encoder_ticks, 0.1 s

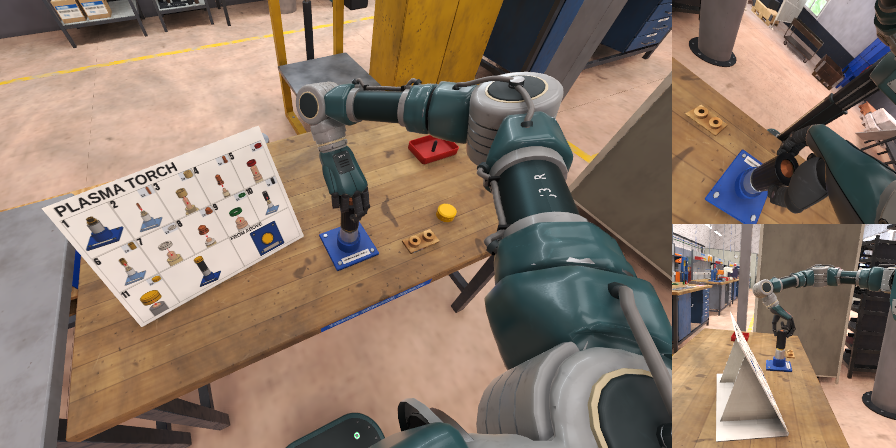R joints 89 40 -105 74 112 -107 -149, 503 -236 162, 0 -1 -100, -100 -5 0, 40, tips 15 18 125, 24 73 126, 6 73 126, -10 40 66, -21 39 60. Torso joints 768. Base. Head -24 53. Camera 122 -34 661, 55 -24 -80, -40 -92 0
3063,2498,857,2887,3323,826,355,40,15,18,125,24,73,126,6,73,126,-10,40,66,-21,39,60,768,0,0,2048,1779,2647

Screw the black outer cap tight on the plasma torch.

3062,2498,857,2886,3322,827,355,23,16,34,122,23,66,124,6,67,124,-10,40,63,-20,40,58,768,0,0,2048,1779,2646
